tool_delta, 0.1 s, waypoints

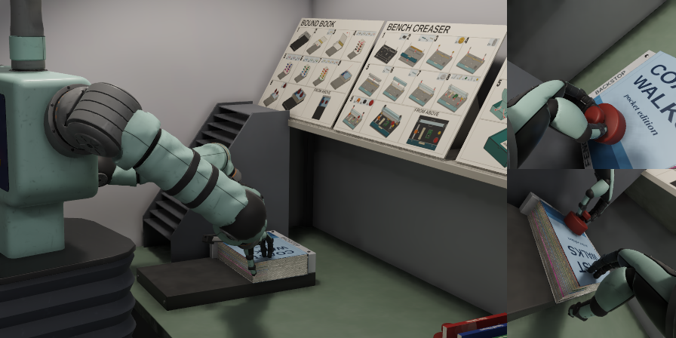R 17 600 1810, 16 94 31, 43 -35 84, 57, tips 13 5 105, 18 74 105, 3 74 105. L -2 552 1979, 6 99 -9, -83 0 -55, 18, tips 13 -22 104, 18 -55 105, 4 -52 105. Base. Camera 1507, 0 20 98, 100 0 0

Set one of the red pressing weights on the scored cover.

R500499502500500500499t500500500i499499499m500499500 L500498503500500500485t502485496i499511497m500505498 B501500500
